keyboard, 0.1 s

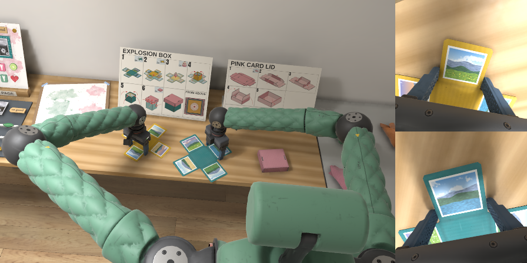R 157 1302 1032, 0 100 0, 54 0 -84, 86. L -178 1301 1026, 0 100 0, -84 0 54, 74. Base. Camera 1314, 5 75 66, 100 -6 0

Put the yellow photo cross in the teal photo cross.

R> d3 w1 e3 x2 L> d2 r7 x2
